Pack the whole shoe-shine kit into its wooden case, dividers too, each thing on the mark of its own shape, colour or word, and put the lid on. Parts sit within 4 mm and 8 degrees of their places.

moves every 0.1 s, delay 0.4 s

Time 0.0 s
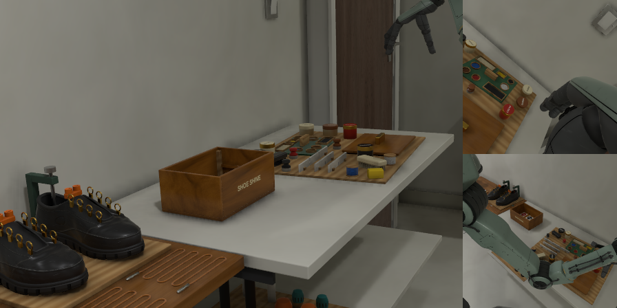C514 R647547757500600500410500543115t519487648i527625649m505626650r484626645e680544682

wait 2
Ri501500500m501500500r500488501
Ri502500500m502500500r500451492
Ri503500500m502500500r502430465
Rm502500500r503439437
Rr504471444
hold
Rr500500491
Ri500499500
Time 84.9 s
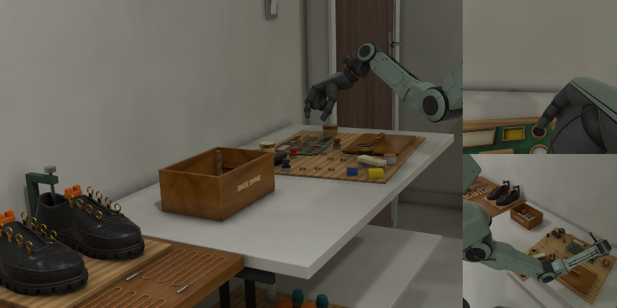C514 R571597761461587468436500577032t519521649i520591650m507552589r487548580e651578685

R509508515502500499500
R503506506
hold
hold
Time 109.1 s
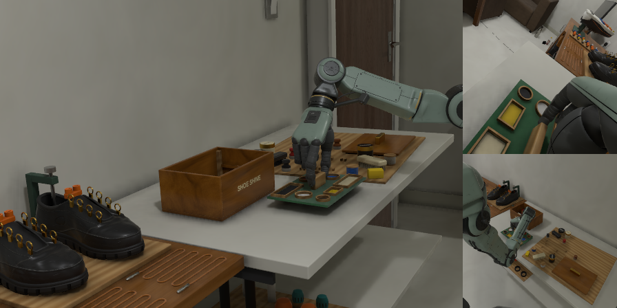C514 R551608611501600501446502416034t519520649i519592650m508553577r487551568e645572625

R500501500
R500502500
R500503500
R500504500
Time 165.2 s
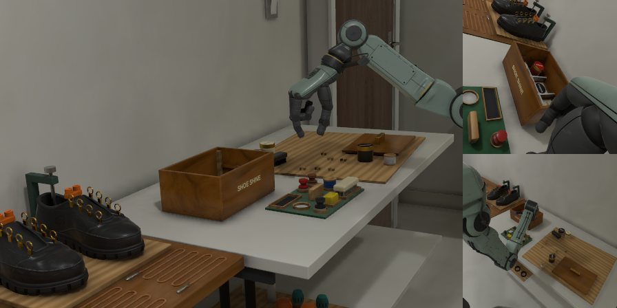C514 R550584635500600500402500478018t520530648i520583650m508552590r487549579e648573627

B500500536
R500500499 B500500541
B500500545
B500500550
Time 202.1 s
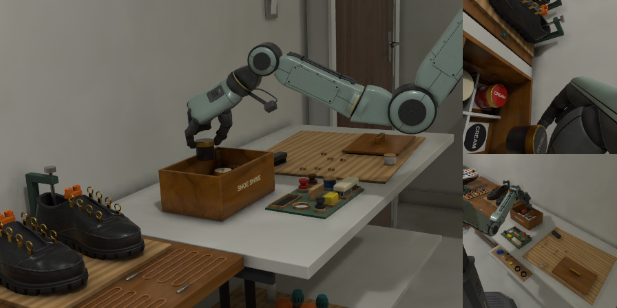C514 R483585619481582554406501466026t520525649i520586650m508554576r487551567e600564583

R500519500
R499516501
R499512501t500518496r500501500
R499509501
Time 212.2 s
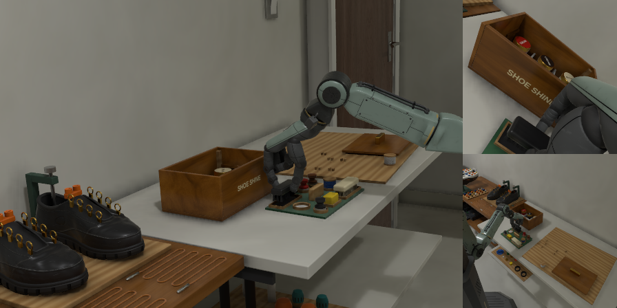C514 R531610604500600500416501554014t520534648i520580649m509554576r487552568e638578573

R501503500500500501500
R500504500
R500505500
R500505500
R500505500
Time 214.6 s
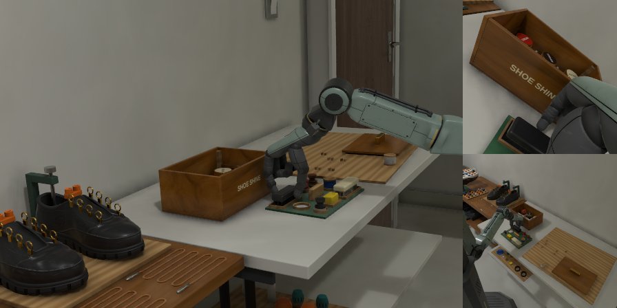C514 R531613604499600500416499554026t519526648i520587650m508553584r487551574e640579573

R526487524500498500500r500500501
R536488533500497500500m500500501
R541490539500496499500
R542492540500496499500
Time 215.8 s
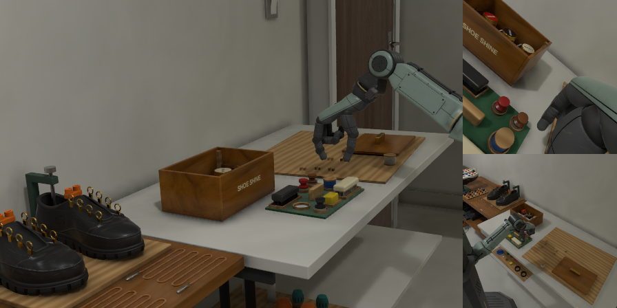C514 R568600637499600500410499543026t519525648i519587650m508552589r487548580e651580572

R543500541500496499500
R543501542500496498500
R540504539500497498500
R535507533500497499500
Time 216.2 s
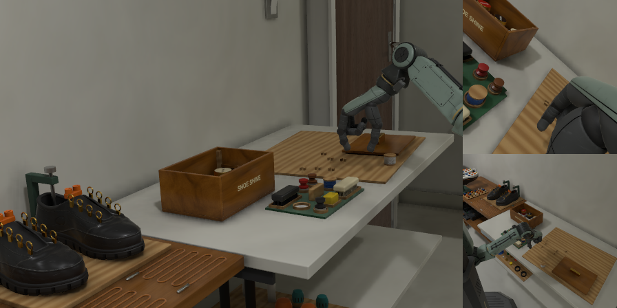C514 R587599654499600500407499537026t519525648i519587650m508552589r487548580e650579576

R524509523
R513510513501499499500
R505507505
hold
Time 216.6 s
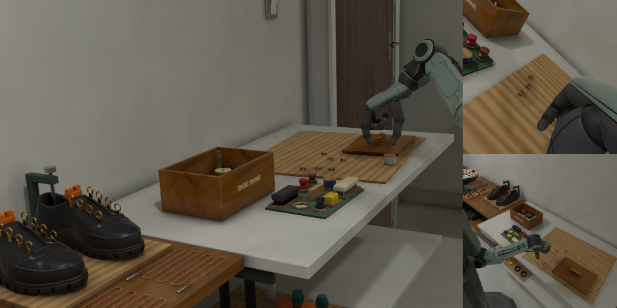C514 R604600670499600500405499532026t519525648i519587650m508552589r487548580e650578588

hold
R500506500
R500514500
R500518499
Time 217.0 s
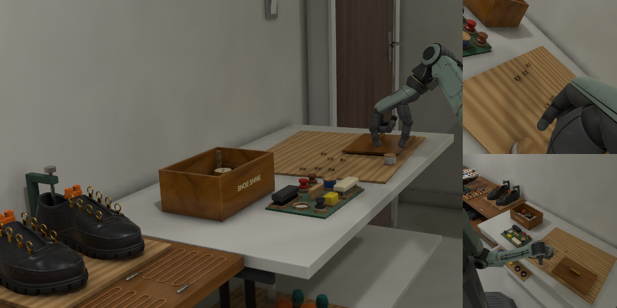C514 R611604676500600500405500530026t519525648i519587650m508552589r487548580e651577592

R500517499
R500514500
R500510500
R500505500
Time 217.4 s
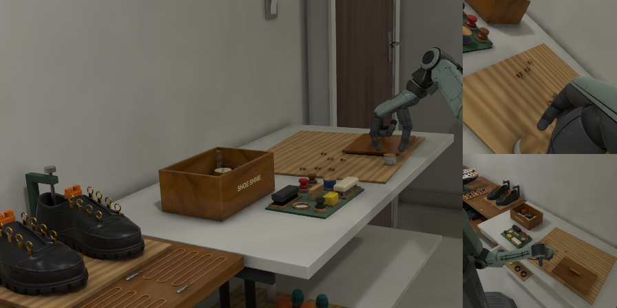C514 R611608676500600500405500530026t519525648i519587650m508552589r487548580e651577591

hold
hold
Rt500501500i500499500
Rt500505500i500496500
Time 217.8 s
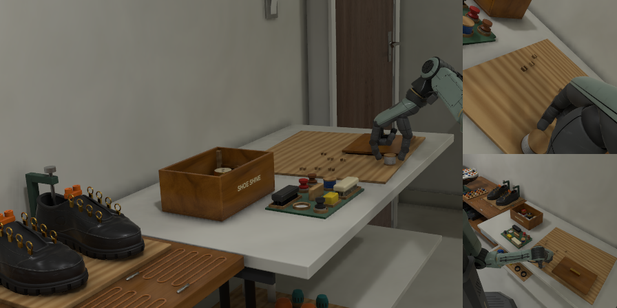C514 R611614676500600500405500530026t519525648i519587650m508552589r487548580e651578589

hold
Ri500496500
Rt500503500i500496500
Rt500503500i500496500
Rt500503500i501496500
Rt500504500i501495500
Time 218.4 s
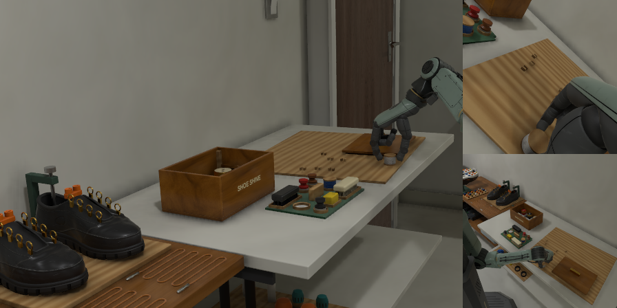C514 R611614676500600500405500530020t519529648i520584650m508552589r487548580e651578589

Rt500501500i500498500
Rt500506499i500494499m500500498r500500498
Rt501510497i501489497m500500496r500500496
Rt501512497i502488497
R500499500t501513497i502487497m500500496r500500496
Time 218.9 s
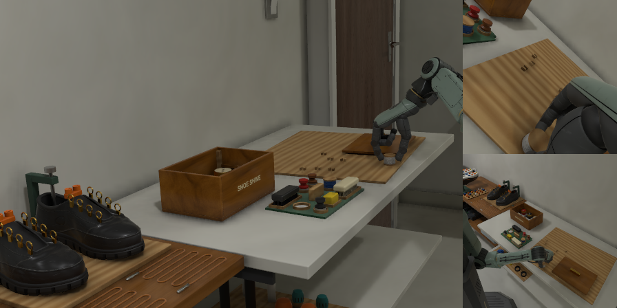C514 R611614676500600500405500530015t520532649i521581650m508552589r487548580e651578589

R500495500m500500496r500500497
R499490498500499500500m500500496r500500497
R493484491500498500500m500500496r500501497
R485479482500496500500
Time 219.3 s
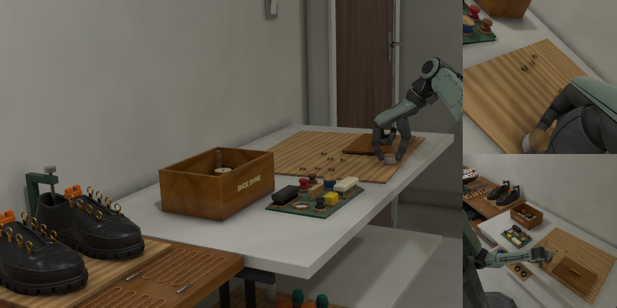C514 R611614676500600500405500530014t520533648i520579650m508552586r487548576e651578589

R475479470500493500500m500500496r500501497
R467482460499490500500
R463486456499489500500m500501497r500501497
R462489455499489500500
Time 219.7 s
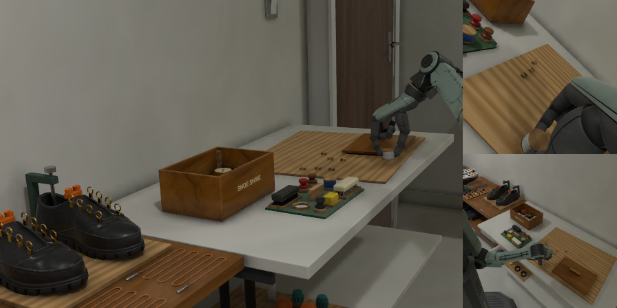C514 R610609675500600500404500529014t520533648i520579650m508552581r487549573e651578589

R462493453499489500500
R461494453499489501500m500501499r500501499
R461496453499489501500
R461497454499489501500
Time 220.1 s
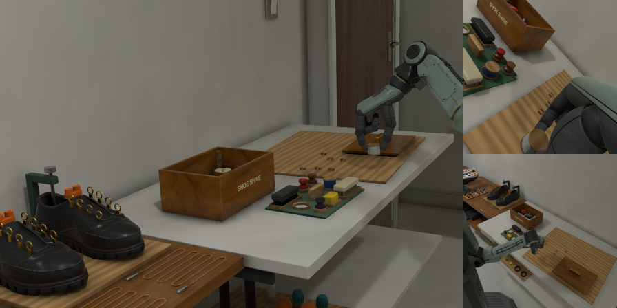C514 R594601657501600501401501514014t520533648i520579650m508553577r487550569e649579584

R461499454499489501500
R461501453499488501500
R461504453499488501500
R461505453499489501500
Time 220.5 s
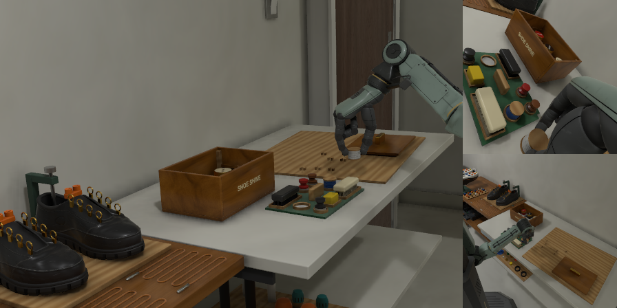C514 R577598636501600501400501497014t520533648i520579650m508554576r487551568e648579578

R461508453499489501500
R462512455499489502500
R466517460499490502500
R472521467499492501500
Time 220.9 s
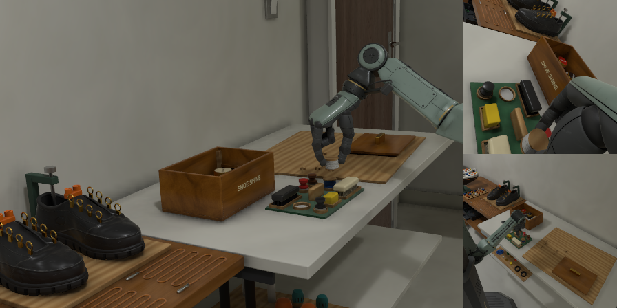C514 R561599618501600501402501481014t520533648i520579650m508554576r487551568e646579577

R482520479499495501500
R492517490
R498511497
hold
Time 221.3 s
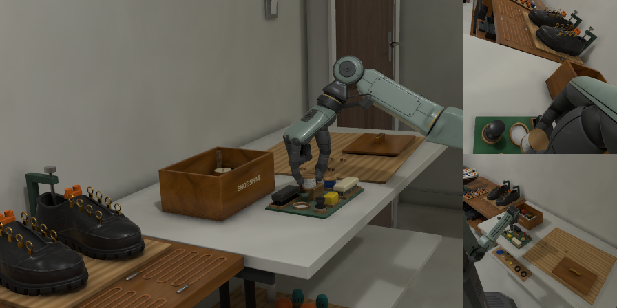C514 R543605597501600500407501464014t520533648i520579650m508554576r487551568e641579576

hold
hold
hold
hold
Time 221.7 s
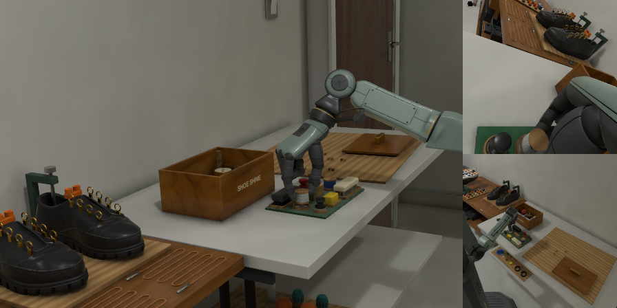C514 R540611593500600500408500461014t520533648i520579650m508554576r487551568e640579576

R499500501
hold
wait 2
R500500500
R500501500
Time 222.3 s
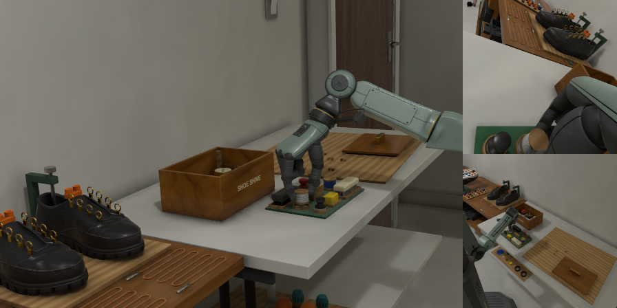C514 R539611594500600500408500462014t520533648i520579650m508554576r487551568e640579576

R500503500
R501505500
R501505500
R500505500
R500504500
R500504500
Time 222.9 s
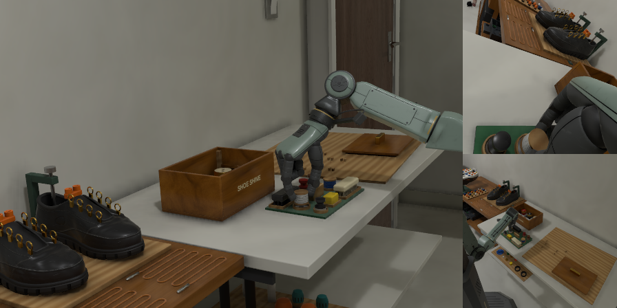C514 R539612594500600500408500462014t520533648i520579650m508554576r487551568e640579576

hold
hold
Rt501509498i501490498
Rt500503499i500497499
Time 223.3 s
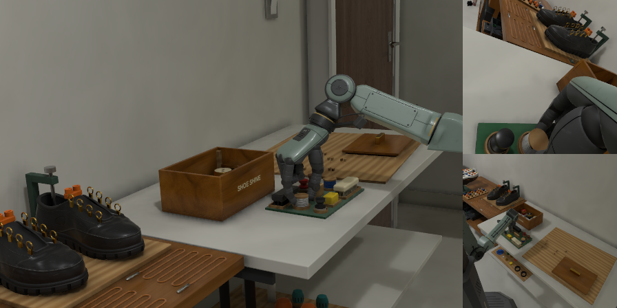C514 R539614594500600500408500462014t520533648i520579650m508554576r487551568e641579575

Rt500499500i500501500
hold
Rt500499500i500501500
hold
Rt500497500i500503500
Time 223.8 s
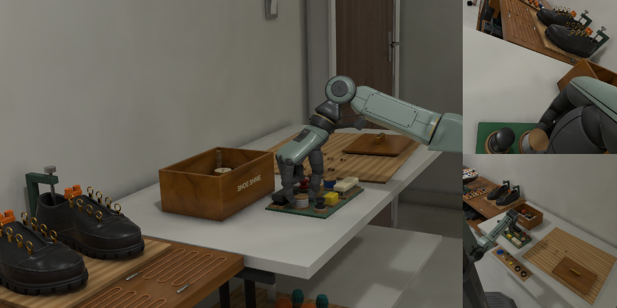C514 R539614594500600500408500462016t519533648i520580650m508554576r487551568e641579575

Rt500495500i499505500m500499504r500499503
Ri499504500m500500507r500498507
Rm500500507r500497508
Rm500500507r500498508
R500496500m500501504
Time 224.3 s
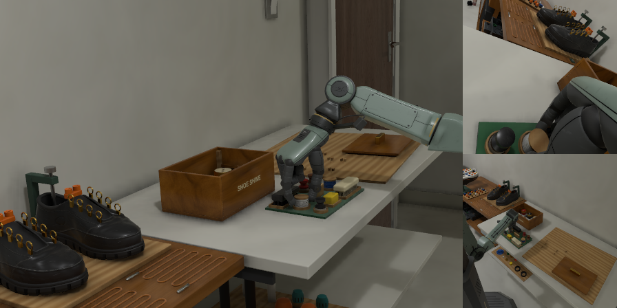C514 R539614594500600500408500462019t519530648i520583650m508554576r487551568e641579575

R500492500m500500503r500500503
R500486501m500500502r500500502
R501481502
R504480506m500500502
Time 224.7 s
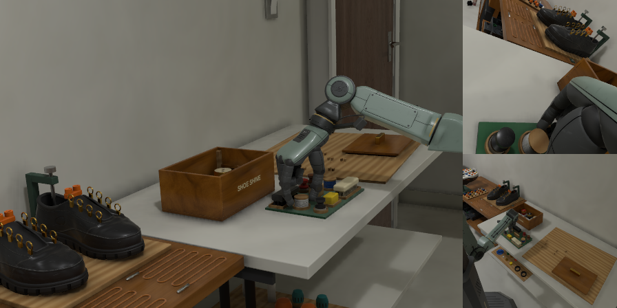C514 R539614594500600500408500462024t519527648i519586650m508553585r487548577e641579575

R507484510500500500500
R506494509m499500502
R504504506m499499502
R502506503
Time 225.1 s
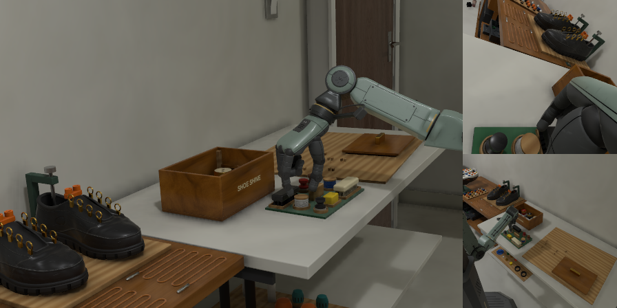C514 R540607594500600500408500462025t519526648i519586650m508553587r487548580e639578576

hold
hold
hold
Rt500496501i501505501m500500505
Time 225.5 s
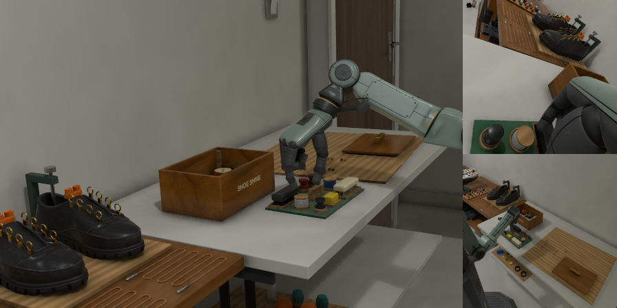C514 R542605598500600500408499462024t519526648i519586650m508553589r487548580e639578577

Rt500484502i500518502m499506526
Rt500474502i507529501m498533551
Rt501470499i507530498m500563552
Rt500475497i509521497m500560533
Rt500485497i506511498m502542510
Rm502520500
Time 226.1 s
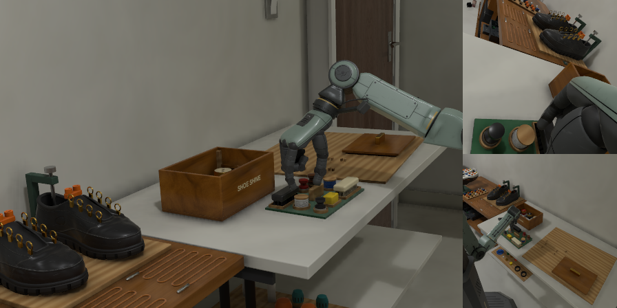C514 R542606598500600500408500462032t519522650i520593652m507552598r487548580e640578577

hold
Rt500502500i500499500m501498499
R501499502500504500500t500506501i500496500m500492500
R503499504500509501500t500509501i500494500m500488500
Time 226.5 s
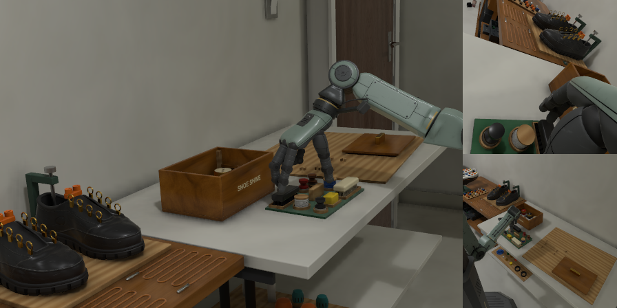C514 R542606598500600500408500462113t519489648i529625649m507617651r487548580e640578577

R505498507500516501500t500510501i501494499m500489500
R507497510500522501500t500511500i501494498m500489500
R508497511501526501500t500511500i500493499m500489500
R508498512501528501500t500511500i500492500m500489501
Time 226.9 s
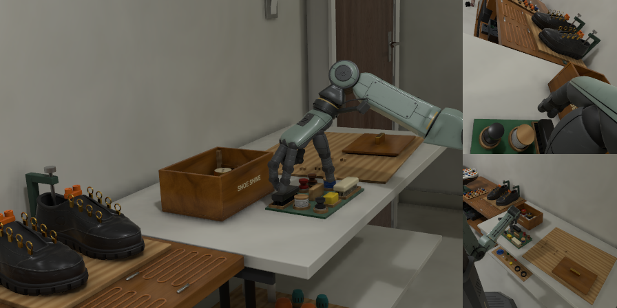C514 R542606598500600500407500464111t519490648i530619651m508621649r487548580e640579576

R508498513500529501500t500511500i500491500m500489500
R508499513500529501500t500511500i500490500m500489500
R507500512501527501500t500510500i500489500m500489500
R506501510501524501500t500509500i500489500m500489500
